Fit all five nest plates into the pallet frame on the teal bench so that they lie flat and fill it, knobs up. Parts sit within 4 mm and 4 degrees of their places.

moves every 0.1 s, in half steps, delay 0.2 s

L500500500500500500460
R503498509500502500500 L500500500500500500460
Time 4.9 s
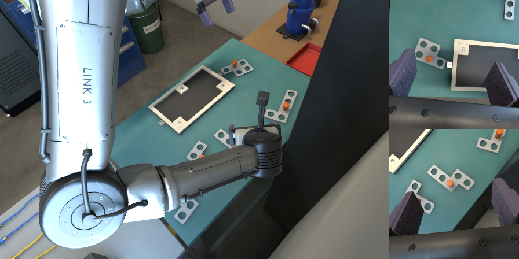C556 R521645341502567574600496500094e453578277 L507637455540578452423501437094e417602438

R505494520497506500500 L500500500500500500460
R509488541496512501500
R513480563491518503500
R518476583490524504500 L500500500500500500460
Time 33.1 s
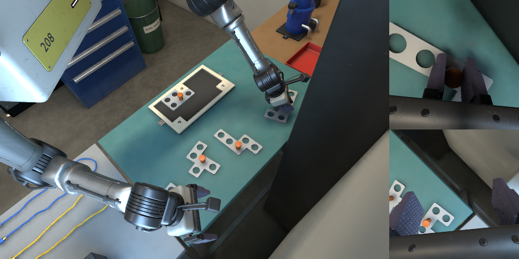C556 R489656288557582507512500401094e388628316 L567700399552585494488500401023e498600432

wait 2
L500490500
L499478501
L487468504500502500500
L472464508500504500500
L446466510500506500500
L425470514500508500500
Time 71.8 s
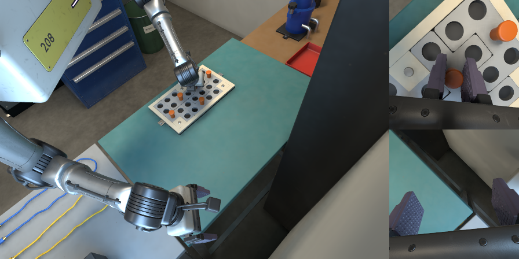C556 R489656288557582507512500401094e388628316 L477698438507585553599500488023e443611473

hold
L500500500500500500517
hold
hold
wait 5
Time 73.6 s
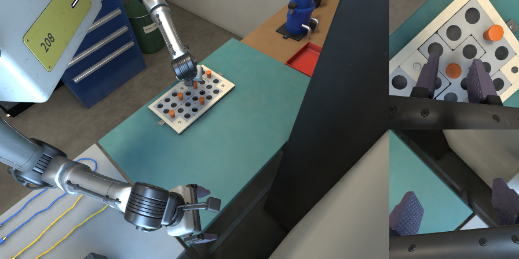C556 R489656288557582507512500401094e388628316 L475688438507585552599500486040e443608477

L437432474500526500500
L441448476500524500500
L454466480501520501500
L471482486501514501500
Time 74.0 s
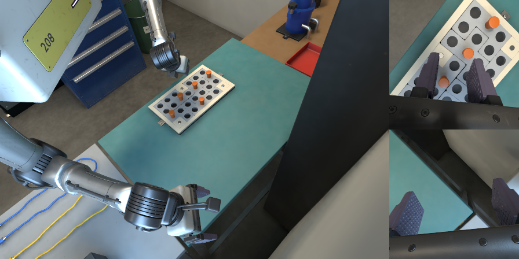C556 R489656288557582507512500401094e388628316 L464672433516585550595500470040e440602483

L486494491
hold
hold
hold
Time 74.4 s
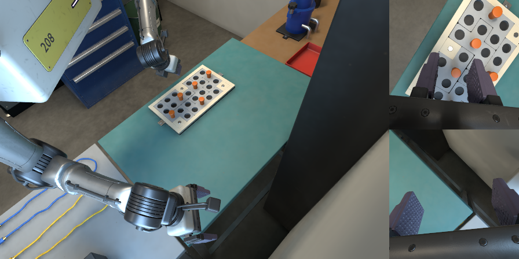C556 R489656288557582507512500401094e388628316 L459668430520585549593500463040e438602484

hold
hold
hold
hold
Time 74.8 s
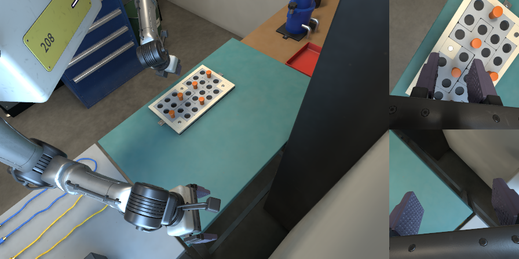C556 R489656288557582507512500401094e388628316 L459668430519585549593500463040e438602484

hold
hold
hold
hold
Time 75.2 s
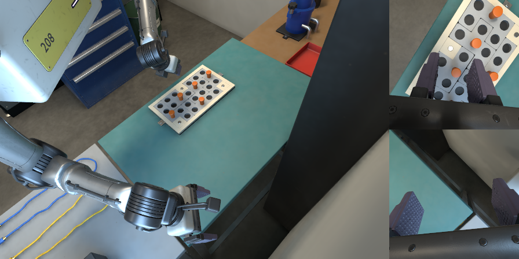C556 R489656288557582507512500401094e388628316 L459668430519585549593500463040e438602484

done
